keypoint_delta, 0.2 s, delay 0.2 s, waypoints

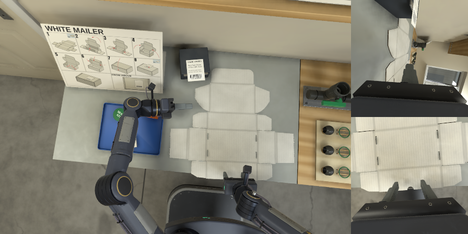R 231 1032 -76, 1 94 34, 100 0 -4, 60. L 55 997 196, 97 21 8, 21 -98 2, 0. Base. Camera 1078, 0 99 15, 100 0 0

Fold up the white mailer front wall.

R500530501500500499500500497 L500500499499501501499501501 B500500500
